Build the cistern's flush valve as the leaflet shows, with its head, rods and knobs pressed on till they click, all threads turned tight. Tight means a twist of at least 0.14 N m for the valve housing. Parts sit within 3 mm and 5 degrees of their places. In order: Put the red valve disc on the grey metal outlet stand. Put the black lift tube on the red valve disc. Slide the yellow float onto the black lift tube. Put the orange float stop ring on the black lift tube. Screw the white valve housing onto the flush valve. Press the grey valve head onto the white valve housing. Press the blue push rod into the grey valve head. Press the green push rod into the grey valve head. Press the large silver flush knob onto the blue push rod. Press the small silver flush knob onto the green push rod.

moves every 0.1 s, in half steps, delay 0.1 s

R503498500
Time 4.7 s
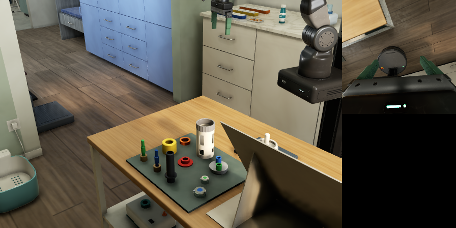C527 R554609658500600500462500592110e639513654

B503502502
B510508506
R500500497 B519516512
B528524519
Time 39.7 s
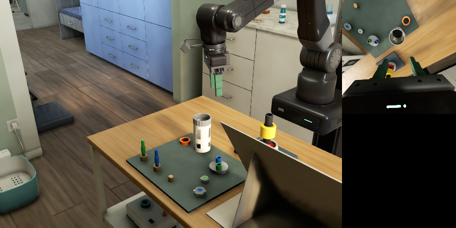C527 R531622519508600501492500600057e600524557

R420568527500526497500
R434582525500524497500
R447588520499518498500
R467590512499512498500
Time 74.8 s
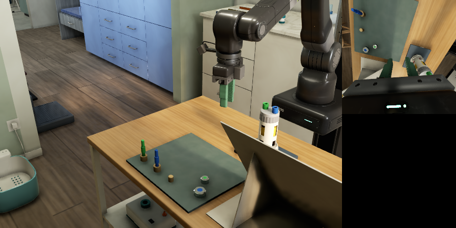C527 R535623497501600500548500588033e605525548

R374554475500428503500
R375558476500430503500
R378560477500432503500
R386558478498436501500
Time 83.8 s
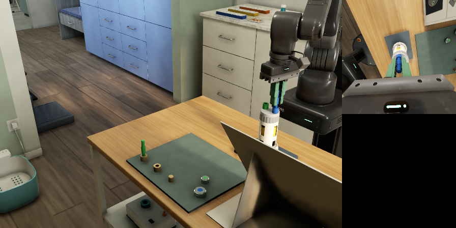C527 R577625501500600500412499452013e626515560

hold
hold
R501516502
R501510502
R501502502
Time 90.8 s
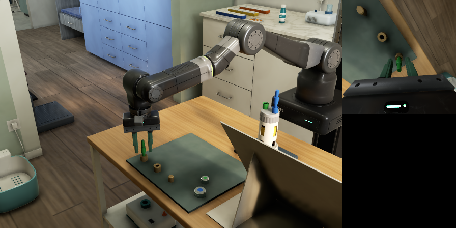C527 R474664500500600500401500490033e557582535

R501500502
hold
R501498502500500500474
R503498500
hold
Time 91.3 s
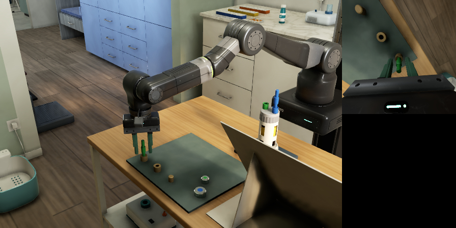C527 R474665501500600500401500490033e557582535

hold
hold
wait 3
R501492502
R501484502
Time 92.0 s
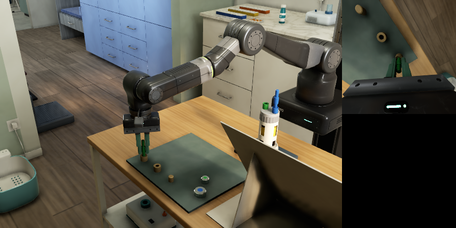C527 R474665500500600500401500490012e557582535

R503472500
R504462499
R513452500
R527446502500498500500
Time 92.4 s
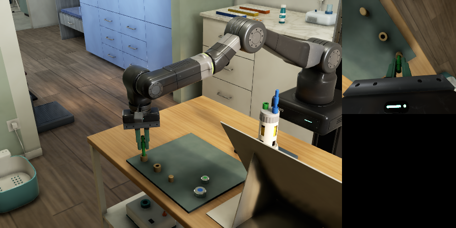C527 R474660500500600500401500490012e558580535

R548438504500494500500
R570434507500492500500
R590432507500490500500
R606434508502488499500
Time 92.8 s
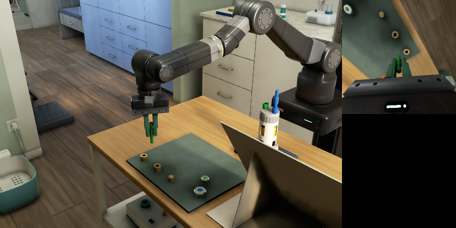C527 R483648501500600499401500486012e565563538

R616434508502486499500
R619434508502486499500
R622434509500486500500
R624436509500486500500
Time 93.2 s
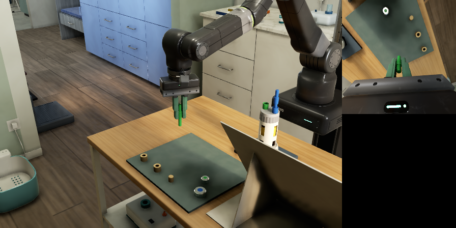C527 R507634503500600500403500477012e583540543

R624438509502486499500
R623442508500484497500
R622450509500484497500
R620458510502486499500
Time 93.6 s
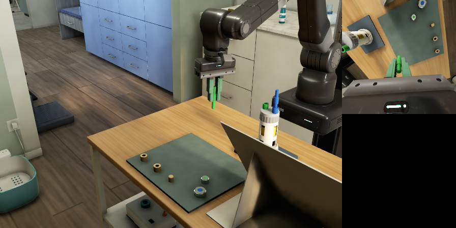C527 R533621505499600500406499466012e604524552

R616472508502488499500
R610484507499488498500
R596492508499488498500
R580496507500490500500
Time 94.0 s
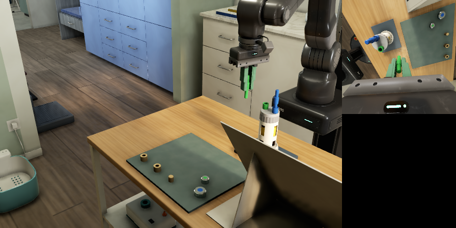C527 R558615507500600500410500457012e621515562

R555498504502494499500
R534498502500496497500
R517500502
hold
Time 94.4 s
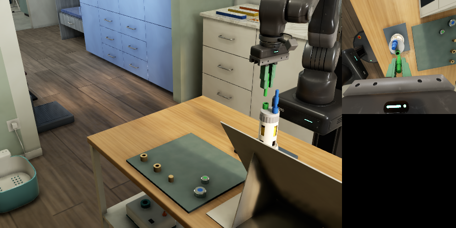C527 R571614508500600500412500453012e627513567

hold
hold
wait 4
R498504501
R498510501
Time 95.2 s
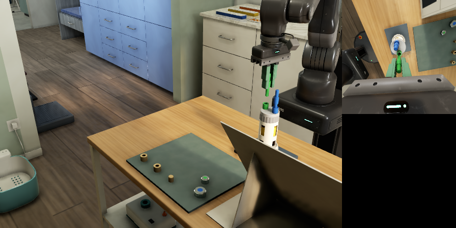C527 R571615508500600500412500452012e628513567

R500516503
R500520503
R500520503
R501518502
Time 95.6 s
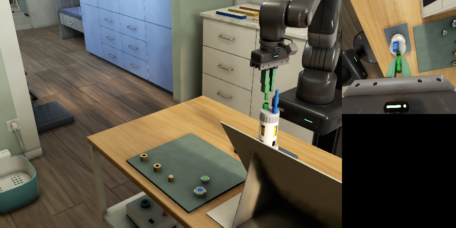C527 R571618508501600500412501452012e627513566

R501516502
R501516502
R501518502
R500522500
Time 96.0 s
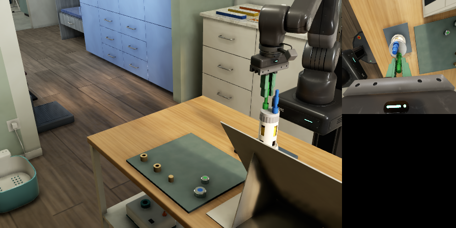C527 R571622508501600500412501452012e626514564

R500522500
R501520502
R500520503
R498522501
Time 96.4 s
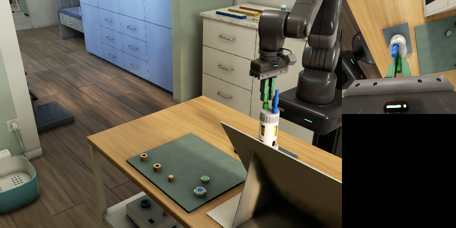C527 R571625508500600500412500452012e625514562

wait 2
R501516502
R501508502
R498502501
R500496503
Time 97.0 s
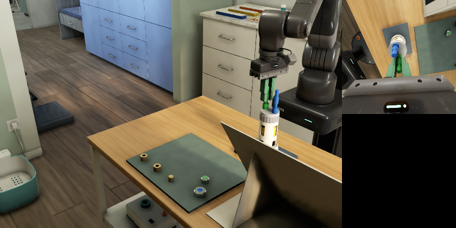C527 R571625508500600500412500452012e625514563

R500494503
hold
hold
R500496503501500502516
R500498503
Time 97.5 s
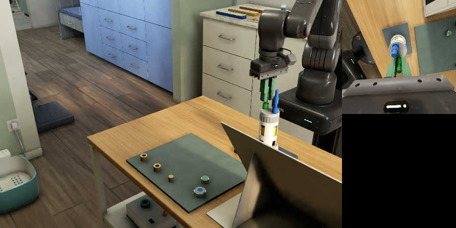C527 R571625508500600500412500452012e625514563

R498498501500500500500
hold
R501500502
hold
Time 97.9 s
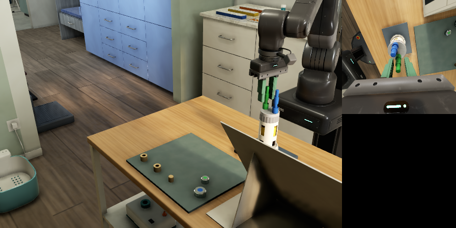C527 R571625508500600500412500452028e625514563

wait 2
R501490502
R501478502
R501462502
R501450502
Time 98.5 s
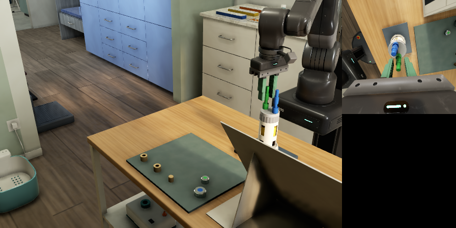C527 R571623508500600500412500452028e625514564

R501440502
R501440502
R495446496
R487458490499500498500
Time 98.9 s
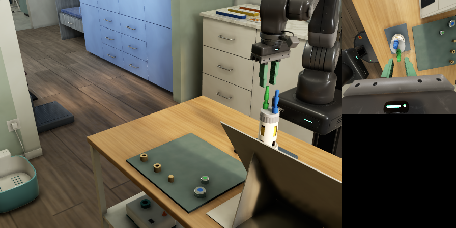C527 R571611508500600500412500452028e629512569

R476474478496500498500
R465490466496500498500
R452502456495500496500
R442512446492500496525
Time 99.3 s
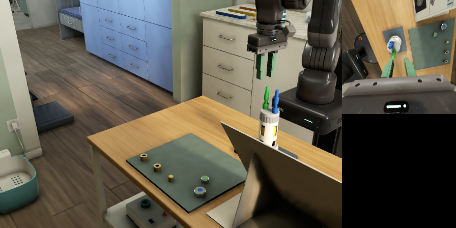C527 R566605504501600498412500452028e626513566

R436528441490500497500
R433544438490500497500
R431564434489500496500
R429578436489500496500
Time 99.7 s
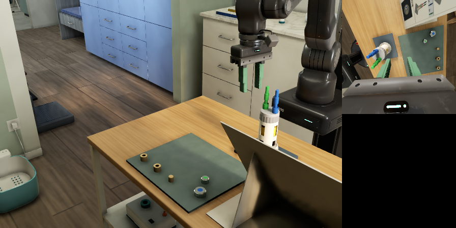C527 R553611491504600492412500452053e615520554

R429590436489500496500
R429596436490500497500
R431600434490500497500
R432600436489500496500
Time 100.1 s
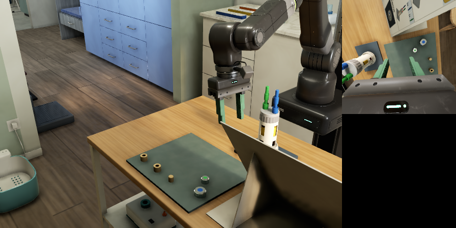C527 R537629476508599486412500452053e599533538

R434598439489500496500
R437592442490500497500
R447580450492502499500
R454566459493502498500
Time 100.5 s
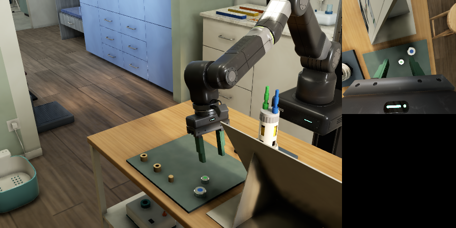C527 R523651463512597480412501452053e584554526

R468544471494500499500
R481526482
R494510492497500500500
hold
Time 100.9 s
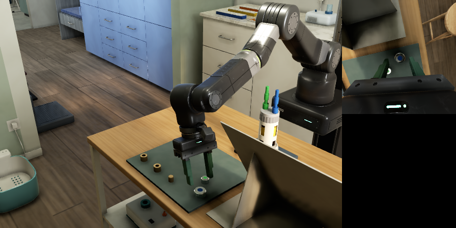C527 R516661456513596477412500452053e577567520

hold
hold
hold
R500504500
R501510502
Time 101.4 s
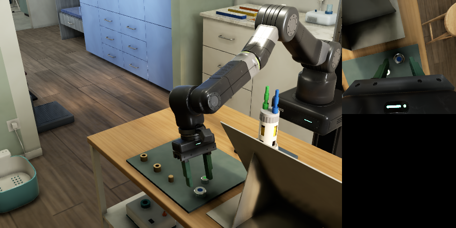C527 R516662455514596476412500452053e577568520

R501518502
R501524502
R501530502
R502530503
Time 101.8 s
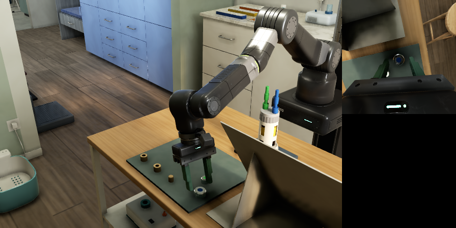C527 R516666455514596476412500452053e576570520

R502522503
R501512502
R501504502
hold
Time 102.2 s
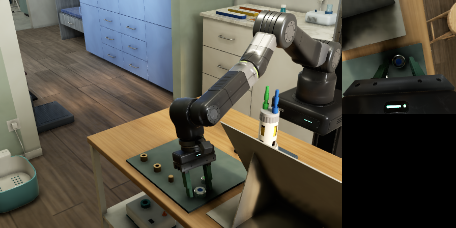C527 R516671455514596476412500452053e575572519

R501498502498500501470
hold
hold
hold
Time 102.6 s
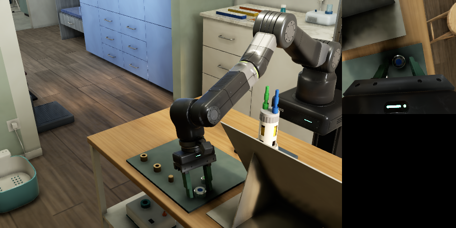C527 R516671455513596475412500452045e575572519

hold
hold
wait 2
R508490507
R516476511
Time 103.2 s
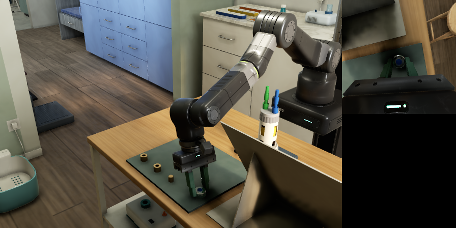C527 R516671455513596475412500452033e575572519

R527456520
R540440530
R550422540
R558410544
